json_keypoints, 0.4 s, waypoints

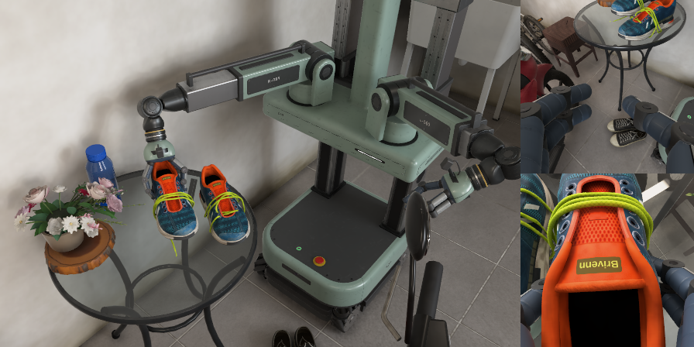R 661 -222 774, 27 48 -83, 87 -50 0, 73, tips 0 -49 145, 12 42 147, -12 41 147. L 390 394 908, 56 -63 -53, -80 -58 -15, 30, tips 0 24 146, 12 -23 146, -12 -23 146. Camera 1319 698 1758, -58 -50 -64, -65 76 1
{"right": {"points": [627.8, -279.7, 874.4, 620.1, -199.0, 774.3, 701.1, -245.6, 774.2], "thumb": [0.0, -49.0, 145.2], "index": [11.5, 42.4, 147.1], "middle": [-11.5, 40.6, 146.6]}, "left": {"points": [322.7, 470.4, 971.2, 370.3, 379.7, 903.9, 410.2, 408.9, 911.4], "thumb": [0.0, 23.8, 145.6], "index": [11.5, -23.3, 146.2], "middle": [-11.5, -23.2, 146.4]}}

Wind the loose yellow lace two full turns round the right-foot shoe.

{"right": {"points": [640.0, -267.2, 842.3, 636.4, -193.7, 739.6, 704.6, -232.9, 739.3], "thumb": [0.0, -22.3, 142.3], "index": [11.5, 18.7, 143.2], "middle": [-11.5, 19.8, 143.4]}, "left": {"points": [321.9, 471.2, 971.1, 370.1, 380.8, 903.8, 409.9, 410.4, 911.3], "thumb": [0.0, 24.7, 145.7], "index": [11.5, -23.8, 146.2], "middle": [-11.5, -23.0, 146.4]}}
